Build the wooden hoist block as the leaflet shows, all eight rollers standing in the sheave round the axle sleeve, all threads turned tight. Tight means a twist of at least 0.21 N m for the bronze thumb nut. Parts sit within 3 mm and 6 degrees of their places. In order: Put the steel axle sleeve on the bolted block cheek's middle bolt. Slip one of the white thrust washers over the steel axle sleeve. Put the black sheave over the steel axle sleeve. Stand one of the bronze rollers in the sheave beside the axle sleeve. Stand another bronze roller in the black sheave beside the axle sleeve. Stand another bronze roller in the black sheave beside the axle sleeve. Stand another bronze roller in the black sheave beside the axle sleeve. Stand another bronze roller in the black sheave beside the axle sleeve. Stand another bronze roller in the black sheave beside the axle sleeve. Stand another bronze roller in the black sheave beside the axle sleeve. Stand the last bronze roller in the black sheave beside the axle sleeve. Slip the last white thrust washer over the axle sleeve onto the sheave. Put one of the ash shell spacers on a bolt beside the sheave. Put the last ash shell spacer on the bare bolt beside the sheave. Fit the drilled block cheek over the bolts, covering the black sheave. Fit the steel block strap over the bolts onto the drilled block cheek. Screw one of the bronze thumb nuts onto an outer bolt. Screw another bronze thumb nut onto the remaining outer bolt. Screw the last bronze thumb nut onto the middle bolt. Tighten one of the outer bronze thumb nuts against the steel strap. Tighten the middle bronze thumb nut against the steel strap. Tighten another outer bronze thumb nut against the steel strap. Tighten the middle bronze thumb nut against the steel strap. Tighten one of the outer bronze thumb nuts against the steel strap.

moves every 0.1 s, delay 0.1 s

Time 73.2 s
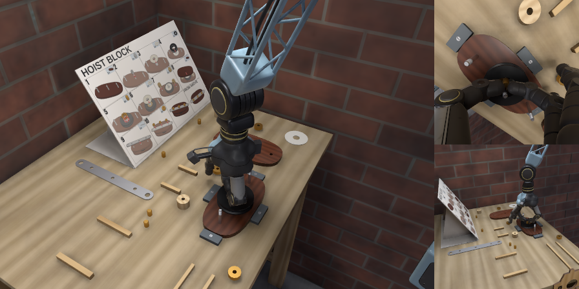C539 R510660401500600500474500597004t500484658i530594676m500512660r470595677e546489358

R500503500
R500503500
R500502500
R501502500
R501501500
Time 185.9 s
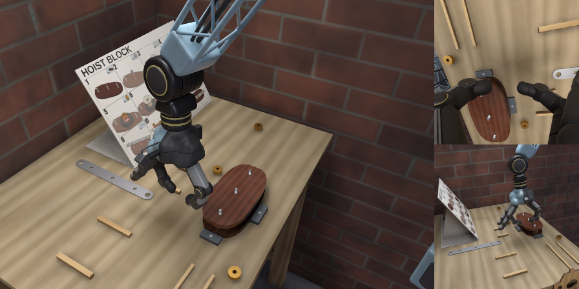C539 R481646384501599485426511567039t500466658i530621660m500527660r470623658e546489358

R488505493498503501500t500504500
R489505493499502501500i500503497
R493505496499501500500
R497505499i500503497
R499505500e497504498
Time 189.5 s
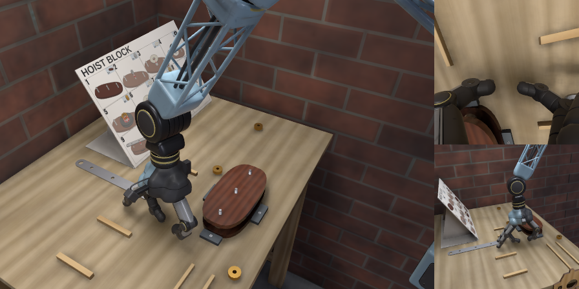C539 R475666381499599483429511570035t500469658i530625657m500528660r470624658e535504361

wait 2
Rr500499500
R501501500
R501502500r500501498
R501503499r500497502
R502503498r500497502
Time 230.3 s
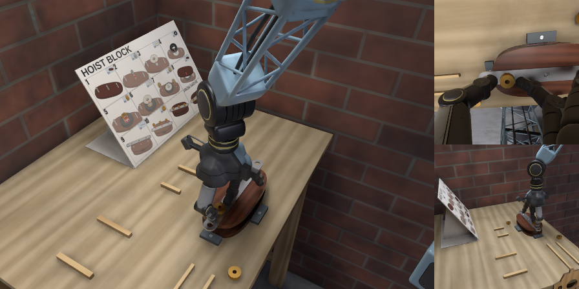C539 R505652384500600500545500589032t500472676i530619662m500526678r470620661e545490328

R500500501500451499500r500505497
R501500501500450500500
R501499501500449500500
R501499501500449500500e507492524
R500499500500449500500r500501499
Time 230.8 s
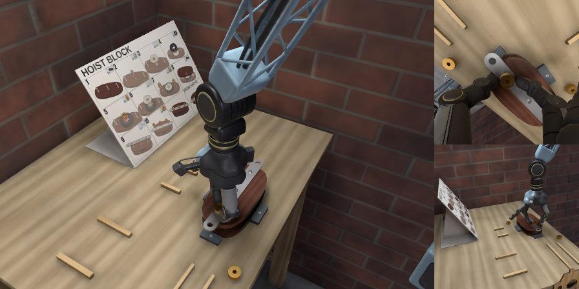C539 R505652385500600500452500588032t500472676i530624657m500526678r470624658e549485342

R500500500500448500500
R501500501500447499500
R500499501500446499500
R500499500500446500500
R500500501500446500500
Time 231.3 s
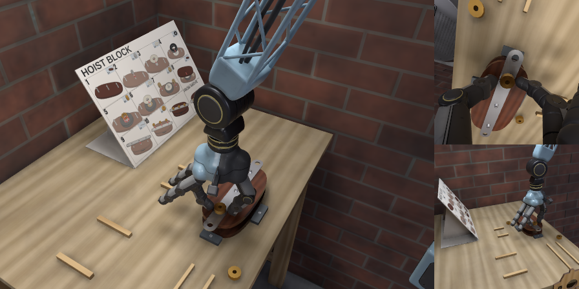C539 R505652385500600500400500503032t500472676i530624657m500526678r470623658e554482356

R500500501500446500500e507499523
R499500500500446499500
R500500500500446499500
R500500500499446500500
R500499500499446500500
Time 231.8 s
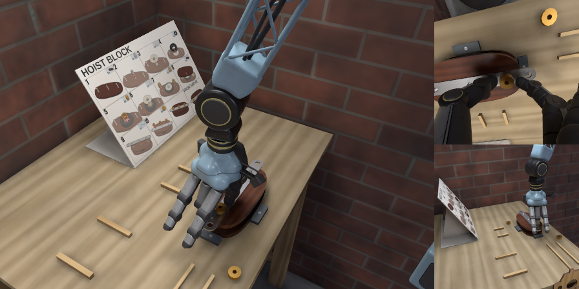C539 R504652385500600500448500415032t500472676i530624657m500526678r470623658e558481370

R500499500500446500500
R499500499500446500500e508502522
R500500500500446500500
R500500500500446500500
R500500500500447500500
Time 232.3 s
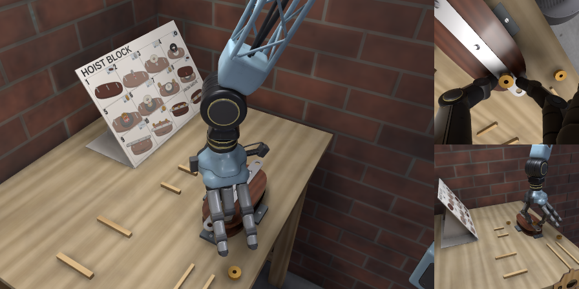C539 R504652385500600501548501412031t500472676i530624657m500526678r470623658e563482383

R500500499500448500500
R500500499500448500500e509506525
R500500500500448500500
R499500500499453500500e508508524
R500500500499473500500
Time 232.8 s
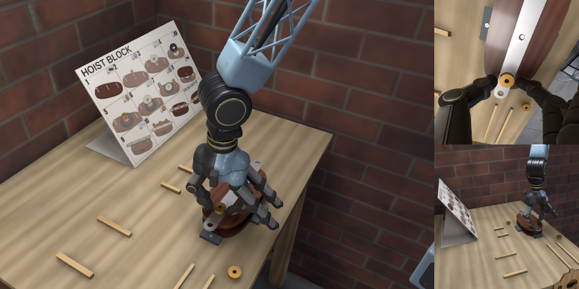C539 R504651385500600500600500491032t500472676i530624657m500526678r470623658e568486397

R500500500500492500500
hold
hold
R500500500500502500500t500503500m500498500e502502503
R500500500500502500500t500506500m500495500e503503506
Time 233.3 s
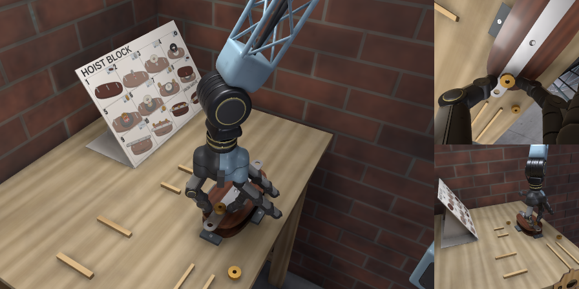C539 R504651385500600500600500498031t500472676i530624657m500526678r470623658e568487398

R501500500500503500500e502502506
R500500500500505500500t500506500m500499500e501501505
R500500500500511500500t500501499m500498499e499499499
R500500500500520500500t500503498i500498501m500494498r500500499
R501500500500534500500t500506498i500495505m500489497r500497503
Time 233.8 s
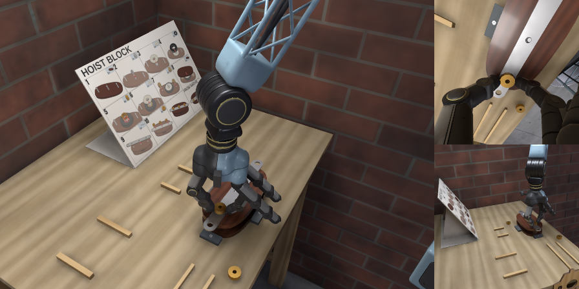C539 R504652385500600500598500479024t500476676i530624658m500524678r470623659e568487398

R501500500500546500500t500508497i500493506m500487496r500493506
R501500500500552500500i500492506r500492506
R501499501500554500500i500492506r500491506
R501499501500555500500i500492506r500493505e491493471
R501500501500554500500i500492505r500492505
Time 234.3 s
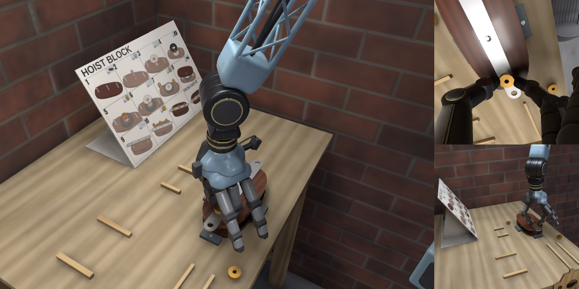C539 R504652385500600500538500407022t500476676i530613667m500522678r470611668e563483385

R501499500500554500500i500492505r500492505
R501499501500554500500i500492505
R501500500500554500500i500492505r500495503
R501500500500554500500
R501499500500554500500
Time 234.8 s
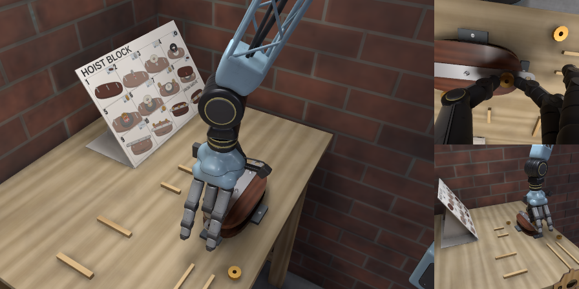C539 R504652385500600500439500421022t500476676i530600674m500522678r470602674e559481372

R501499500500554500500e490499471
R501500499500554500500
R501499499500554500500
R501499499500554500500
R500500499500554500500
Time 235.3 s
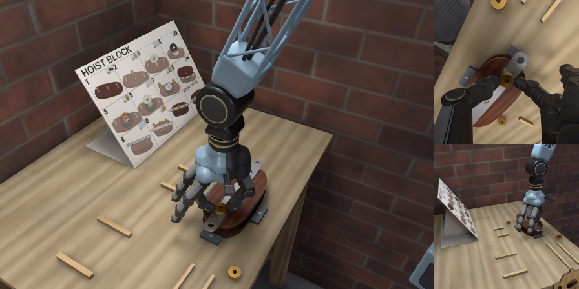C539 R505652385500600500401500514022t500476676i530599675m500522678r470601674e554482358

R500500499500554500500
R500499499500554500500
R500499499500554500500
R500500498500553500500
R499500499500553500500e490508470
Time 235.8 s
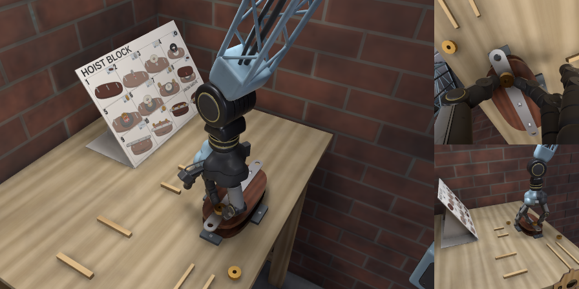C539 R505652385500600500462500592023t500476676i530599675m500522678r470601674e550484344

R500500499500552500500
R499499499500550500500
R500499499500549500500
R500500499500549501500e492512472
R500500500500548501500
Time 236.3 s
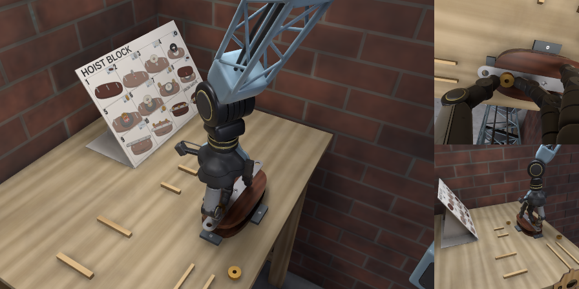C539 R505652384499600500563501578022t500477676i530599675m500522678r470601674e545490329

R500499500500547500500
R500499500500546500500
R500500500500545500500
R500500501500545500500e492515476
R500500501500545500500
